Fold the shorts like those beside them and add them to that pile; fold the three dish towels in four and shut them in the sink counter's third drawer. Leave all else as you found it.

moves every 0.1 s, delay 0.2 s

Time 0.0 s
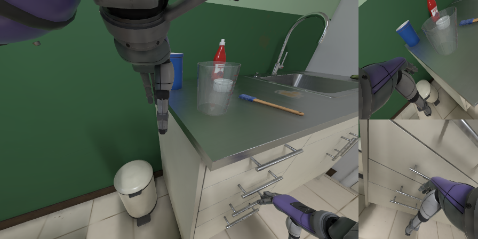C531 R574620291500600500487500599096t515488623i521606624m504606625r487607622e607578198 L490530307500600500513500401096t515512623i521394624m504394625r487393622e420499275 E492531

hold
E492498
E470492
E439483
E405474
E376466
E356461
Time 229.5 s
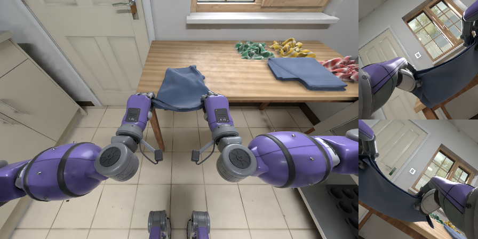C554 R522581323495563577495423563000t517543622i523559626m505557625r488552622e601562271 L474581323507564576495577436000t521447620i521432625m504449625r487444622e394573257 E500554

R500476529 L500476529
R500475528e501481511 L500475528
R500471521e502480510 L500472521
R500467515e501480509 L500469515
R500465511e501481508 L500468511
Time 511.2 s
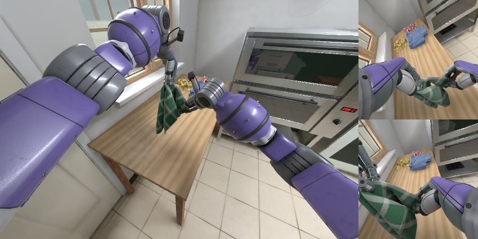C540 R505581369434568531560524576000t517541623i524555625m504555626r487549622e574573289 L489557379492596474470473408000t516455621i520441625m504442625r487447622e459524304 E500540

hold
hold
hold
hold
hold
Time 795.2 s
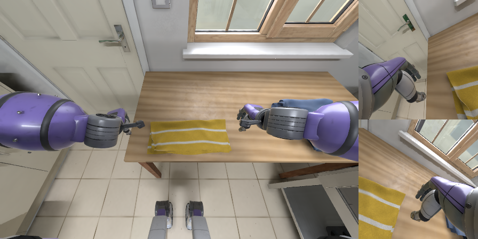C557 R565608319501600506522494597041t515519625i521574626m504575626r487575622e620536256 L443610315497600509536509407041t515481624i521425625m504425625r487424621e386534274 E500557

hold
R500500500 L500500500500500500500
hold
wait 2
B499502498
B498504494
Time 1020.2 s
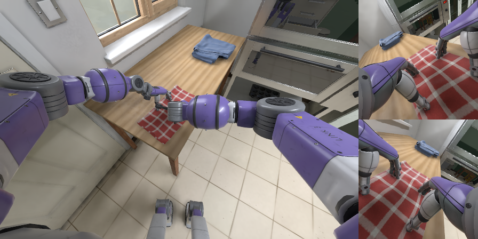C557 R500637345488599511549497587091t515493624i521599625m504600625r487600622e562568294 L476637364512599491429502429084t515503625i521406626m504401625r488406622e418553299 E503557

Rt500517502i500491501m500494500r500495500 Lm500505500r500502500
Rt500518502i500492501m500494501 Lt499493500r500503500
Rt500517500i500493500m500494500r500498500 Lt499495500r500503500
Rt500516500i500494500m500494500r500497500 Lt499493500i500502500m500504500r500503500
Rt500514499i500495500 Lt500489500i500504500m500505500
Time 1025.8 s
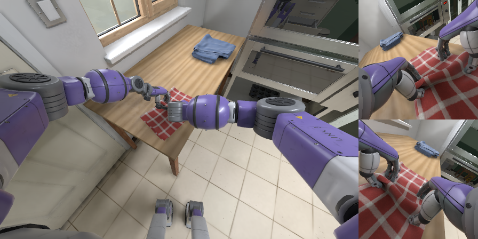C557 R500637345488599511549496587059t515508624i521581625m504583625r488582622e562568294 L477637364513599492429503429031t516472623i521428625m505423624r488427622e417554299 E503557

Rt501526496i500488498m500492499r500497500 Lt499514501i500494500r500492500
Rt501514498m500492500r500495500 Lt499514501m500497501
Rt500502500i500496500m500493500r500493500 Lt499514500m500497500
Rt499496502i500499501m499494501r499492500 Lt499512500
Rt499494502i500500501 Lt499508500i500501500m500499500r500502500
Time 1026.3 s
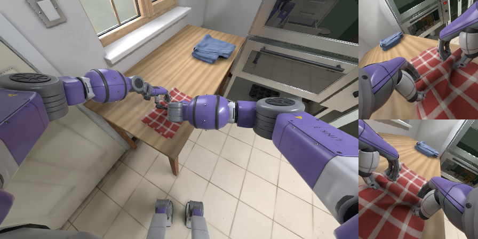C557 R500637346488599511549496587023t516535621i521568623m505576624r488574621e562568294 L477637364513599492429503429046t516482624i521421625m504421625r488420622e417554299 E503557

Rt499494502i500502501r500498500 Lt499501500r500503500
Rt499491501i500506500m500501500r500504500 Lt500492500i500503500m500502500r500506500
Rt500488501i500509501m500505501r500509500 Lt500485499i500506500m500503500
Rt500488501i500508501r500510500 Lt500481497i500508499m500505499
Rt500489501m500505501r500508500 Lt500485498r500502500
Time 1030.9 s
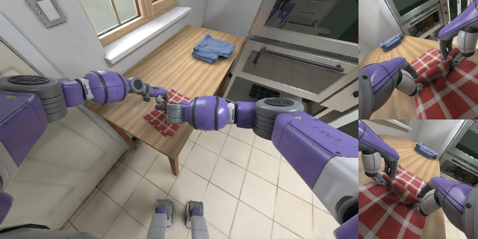C557 R500637345489598514549494587001t516543621i520558625m504560624r488558620e561568294 L477637364514599493429505430000t517457622i522441625m505442624r488444621e416555298 E503557

Rt502520491m500494498r500499500
hold
Rr500498500 Lt501478489
Rm500493498
Rt502520490
R501504499i500483494r500498499
hold
R501501499t502521490 L498502500
R501497499i498483493 L498497500m501507497
R501492500t501522490m501493498 L498492500e496490502
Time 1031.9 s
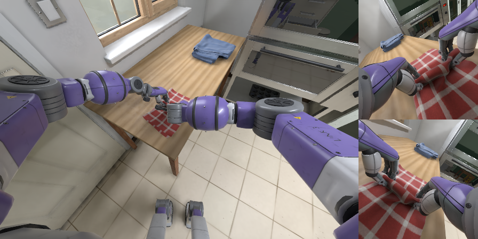C557 R500636345489598513549494587001t517543622i522558625m504559624r488556620e561568294 L477637363514599493429505430000t517457622i522442625m504443624r487445620e416554298 E503557

R500489500e502492504 L499489500i498516493e496488502
R500488500i499482493 L500488500e497489501
R500488500t502523489m500493497 L500488500e497490501
R500489499 L500489500
R500489500 L500489500
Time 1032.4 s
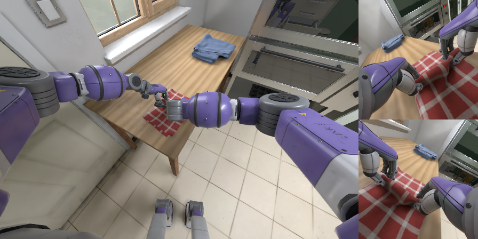C557 R500631345489599513549494587000t517543622i520558626m504558624r488555620e563565295 L476632363514599493429505430000t517457622i523442625m505443624r487445620e414549299 E503557

R500488501i500481492 L500488500
R500489500 L500489499
R500491500 L500491500
hold
hold
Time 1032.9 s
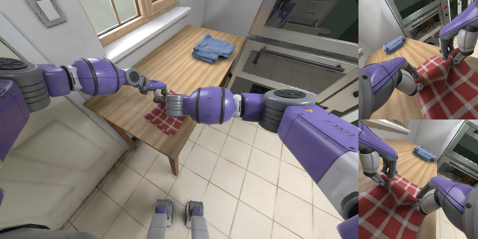C557 R500625345489599513549494587000t517543622i521558626m504557624r488555620e564563296 L476626363514599493429505430000t517457622i523442625m505443624r487445620e412545299 E503557

hold
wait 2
R500494500 L500494500
R500488500 L500488500
R500484500 L500484500
R500485500 L501485499
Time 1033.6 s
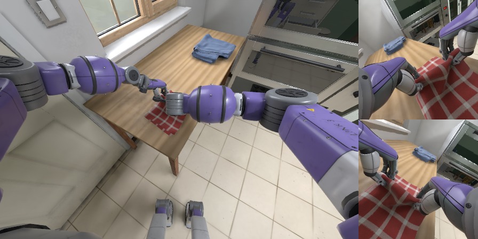C557 R500622345489599513549494587000t517543622i521558626m504557624r488555620e565561296 L476622363514599493429505430000t517457622i523442625m505443624r487445620e412543299 E503557

R500485500e501490504 L500485500
R500485500 L500485500e497488500
R499485500 L500485500e497487500
R500486499 L500485500e497489499
R500484500 L500485500e497490499
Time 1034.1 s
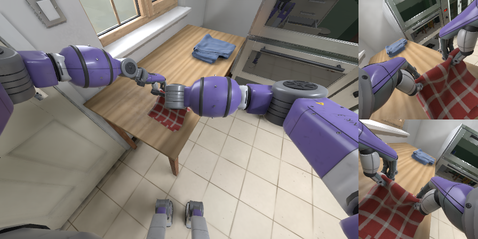C557 R500614345489599513549494587000t517543622i521558626m504557624r488555620e566557298 L476615363514599493429505430000t517457622i523442625m505443624r487445620e410537299 E503557

R500485501 L500486500e497491498
R500493500 L500492499e498495499
R500496500
hold
hold
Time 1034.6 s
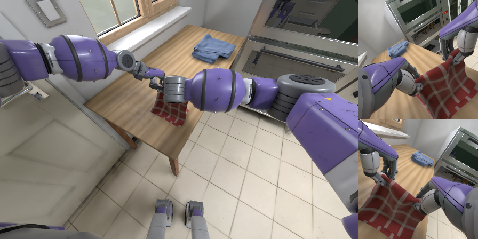C557 R500609345489599513549494587000t517543622i521558626m504557624r488555620e566555299 L476609363514599493429505430000t517457622i523442625m505443624r487445620e409534298 E503557

hold
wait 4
R500494500 L500494500500500499500
R500488500501500499500 L500488500
R500485499 L500484500
R500486499 L500485500501500500500
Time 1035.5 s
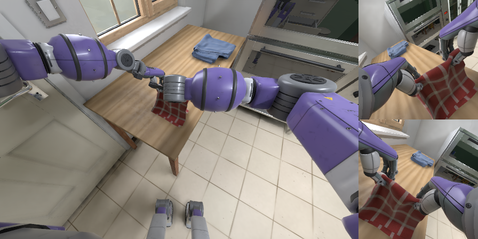C557 R500606345489598514549493587000t517543622i521558626m504557624r488555620e566553299 L476607363515599493429506430000t517457622i523442625m505443624r487445620e408533298 E503557

R500485499 L500485500
R500485500 L500485500
R500485500501500499500 L500484500500500499500
R500486499 L500485500e497489497
R499485499 L500485500501500499500e497488497
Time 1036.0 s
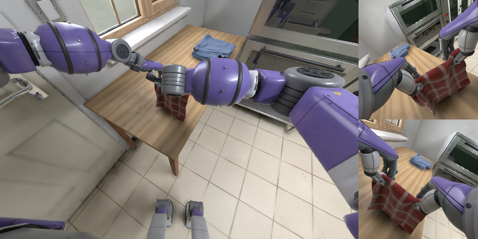C557 R500598345491598515549492587000t517543622i521558626m504557624r488555620e567550300 L476598363515599494429507430000t517457622i523442625m505443624r487445620e406529297 E503557

R500485500501500500500 L500485499e497492498
R500485500 L500485499
R501487499e502490502 L501485499500499500500
R504489498501496499500 L504488495501496499500
R509493498501492499500 L506494490501492499500
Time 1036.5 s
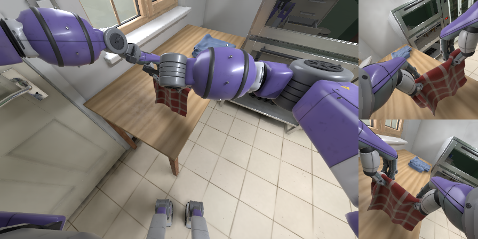C557 R500591344491598516549491587000t517543622i521558626m504557624r488555620e567546301 L477590363516599495430508429000t517457622i523442625m505443624r487445620e405524295 E503557

R512495497501490500500 L507496487500490500500e499480496
R513494498501490500500 L508494487500490500500e498486496
R513495498501489500500 L509494487501490500500e496495496
R511496498500489500500 L508496487501490500500e496501497
R511494498500490500500 L508495488501490499500e496501497
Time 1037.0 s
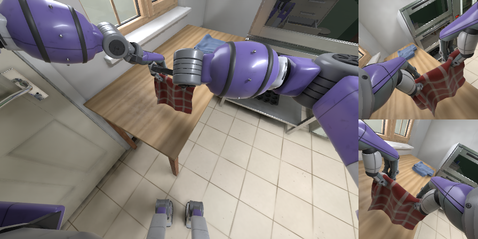C557 R506587343489598516533489594000t517543622i521558626m504557624r488555620e578543298 L480588357517599499442509419000t517457622i523442625m505443624r487445620e403517293 E503557

R512494498501490500500 L508495488500490499500e497503498
R512495498501490500500 L508495487500490499500e498504499
R512495498501490500500 L508495487501489500500
R511495497501490500500 L508495487501489500500
R512495498501490500500 L508494487501490499500
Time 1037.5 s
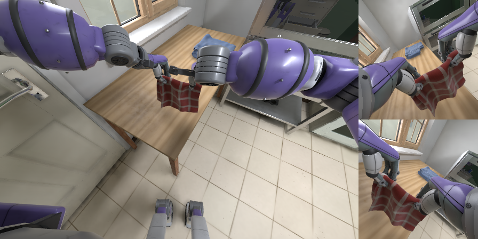C557 R512585342486598515515487598000t517543622i521558626m504557624r488555620e589541292 L484585351518598504459511410000t517457622i523442625m505443624r487445620e402518293 E503557

R512495498500490500500 L508495487501490499500
R512495498500490500500 L508495488501490500500
R512495498501490500500 L509495488500490500500
R511495498501491500500 L508495488500491500500
R507497499501494500500 L505497492500494500500
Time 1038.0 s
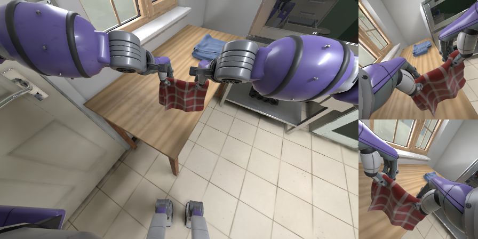C557 R519582341484598514495485599000t517543622i521558626m504557624r488555620e599538285 L489582344517598509478513403000t517457622i523442625m505443624r487445620e404520294 E503557

hold
R500500500 L500501500500500500500
hold
hold
hold
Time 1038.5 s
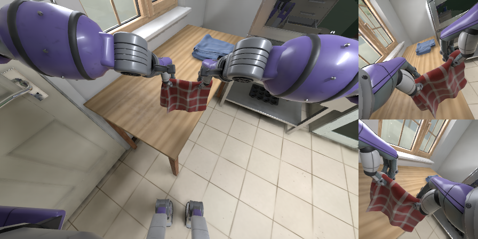C557 R520581341483598514492485598000t517543622i521558626m504557624r488555620e602538282 L490581342517598511482514403000t517457622i523442625m505443624r487445620e406520295 E503557

hold
hold
hold
hold
hold
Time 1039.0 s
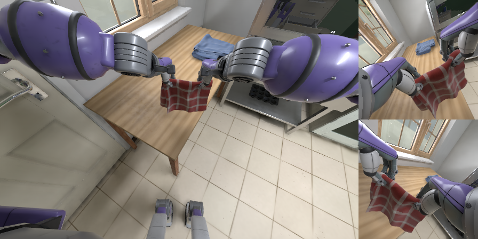C557 R520581341483598514492485599000t517543622i521558626m504557624r488555620e601538283 L490581342517598510481514403000t517457622i523442625m505443624r487445620e405520295 E503557

hold
hold
hold
hold
hold
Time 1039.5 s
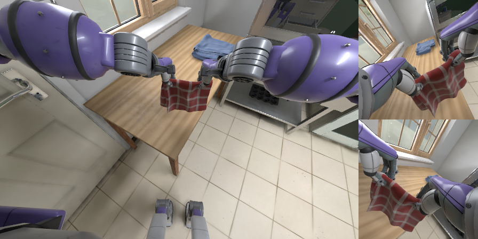C557 R520581341483598514492485599000t517543622i521558626m504557624r488555620e601538283 L490581342517598511481514403000t517457622i523442625m505443624r487445620e405520295 E503557

hold
hold
hold
hold
hold
hold
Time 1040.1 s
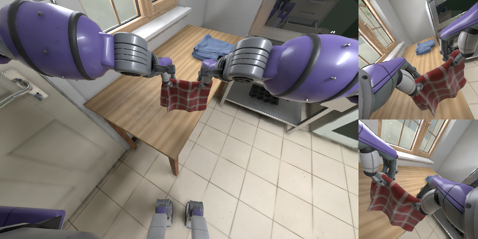C557 R520581341483598514492485599000t517543622i521558626m504557624r488555620e601538283 L490581342517598510481514403000t517457622i523442625m505443624r487445620e405520295 E503557

hold
B500500501
B499498505
B498496512
B497494521
B496493529
B494491536
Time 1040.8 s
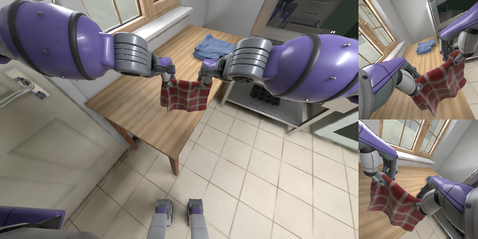C557 R520581341483598514492485599000t517543622i521558626m504557624r488555620e601538283 L490581342517598510481514403000t517457622i523442625m505443624r487445620e405520294 E503557

B493488544
B493486550
B492484557
B491483563
B490481569
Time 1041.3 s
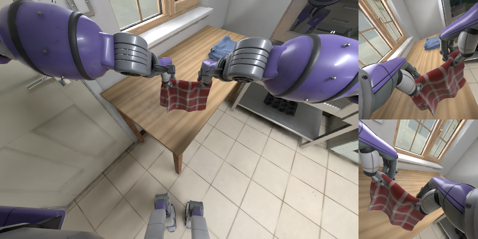C557 R520581341483598514492485599000t517543622i521558626m504557624r488555620e601538284 L490581343517598511481514403000t517457622i523442625m505443624r487445620e405520293 E503557

B490481572
B489479576
L500500500 B489478579
R500500500 B488477582
B488477584
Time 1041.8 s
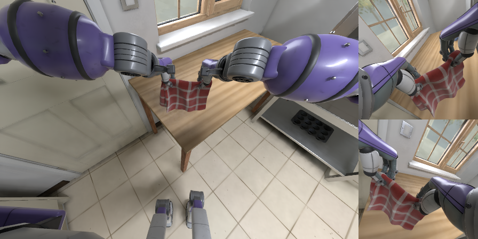C557 R520581341483598514492485599000t517543622i521558626m504557624r488555620e601538285 L490581342517598511481514403000t517457622i523442625m505443624r487445620e404520292 E503557

B488477586
B489477585
B489477584
B488477584
B488477582
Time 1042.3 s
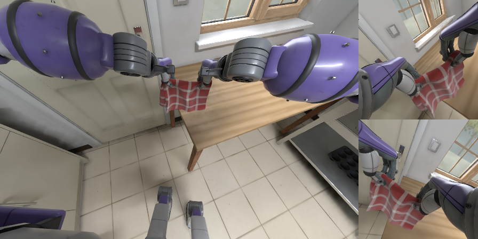C557 R520581341483598514492485599000t517543622i521558626m504557624r488555620e601538285 L490581342517598511481514403000t517457622i523442625m505443624r487445620e404520292 E503557

B489478579
B490479575
B490481570
B490483565
B491484560
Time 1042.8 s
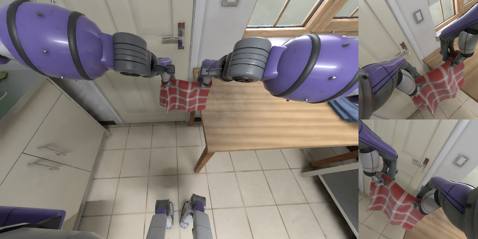C557 R520581341483598514492485599000t517543622i521558626m504557624r488555620e601538285 L490581342517598511481514403000t517457622i523442625m505443624r487445620e404520292 E503557

B492485554
B493487547
B494490540
B495492533
B497493525
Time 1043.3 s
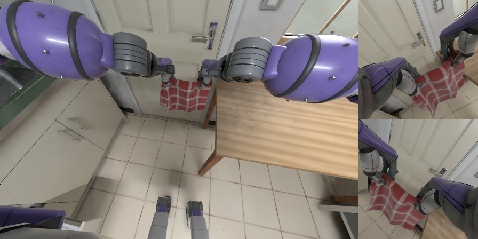C557 R520581341483598514492485599000t518543622i521558626m504557624r488555620e601538284 L490581342517598511481514403000t517457622i523442625m505443624r487445620e404520294 E503557

B498495517
B499497509
B499500504
B498501507
B496502514
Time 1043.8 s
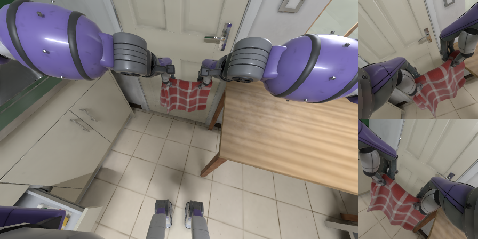C557 R520581341483598514492485599000t518543622i521558626m504557624r488555620e601538283 L490581342517598511481514403000t517457622i523442625m505443624r487445620e405520295 E503557

B494503523
B491504531
B489504538
B488505545
B487506551
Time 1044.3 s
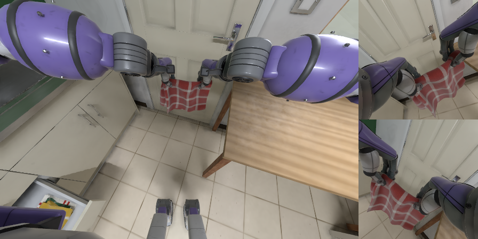C557 R520581341483598514492485599000t518543622i521558626m504557624r488555620e601538282 L490581342517598510481514403000t517457622i523442625m505443624r487445620e405520295 E503557

B485507558
B483507564
B481508569
B480508573
B479508576
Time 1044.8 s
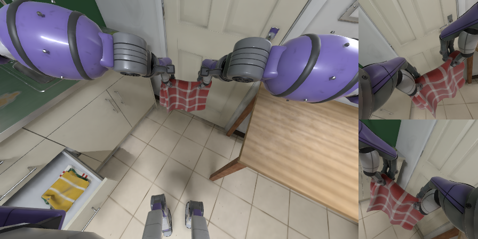C557 R520581341483598513492485599000t518543622i521558626m504557624r488555620e599538284 L490581342517598510481514403000t517457622i523442625m505443624r487445620e403520291 E503557

B479509579
B478509583
B477509585
B476509586
B477510585
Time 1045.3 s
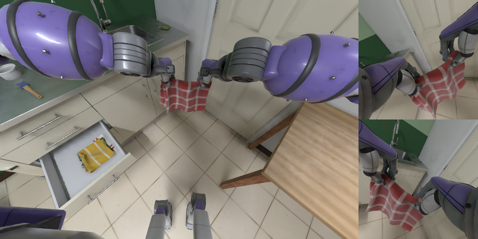C557 R520581341483598513492485599000t518543622i521558626m504557624r488555620e599538284 L490581342517598510481514403000t517457622i523442625m505443624r487445620e402520291 E503557

B477510586
B478509583
B478509581
B478509580
B479508575
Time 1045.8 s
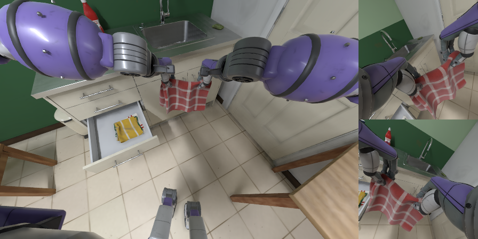C557 R520581341483598513492485599000t518543622i521558626m504557624r488555620e601538282 L490581342517598510481514403000t516457622i523442625m505443624r487445620e405520295 E503557

B481508571
B482507568
B484507561
B485506555
B487506550
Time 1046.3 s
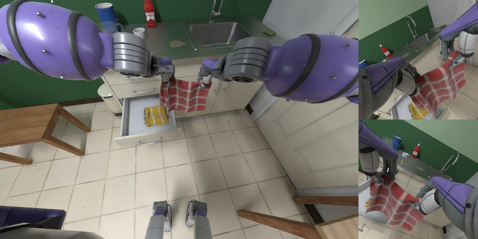C557 R520581341483598514492485599000t518543622i521558626m504557624r488555620e600538284 L490581342517598511481514403000t516457622i523442625m505443624r487445620e403520292 E503557

B488505543
B490505536
B493504528
B495502520
B497501512
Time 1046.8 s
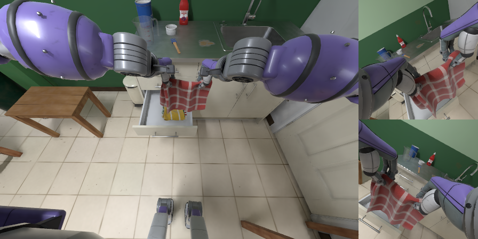C557 R520581341483598514492485599000t518543622i521558626m504557624r488555620e601538283 L490581342517598511481514403000t516457622i523442625m505443624r487445620e404520294 E503557

hold
hold
hold
hold
hold
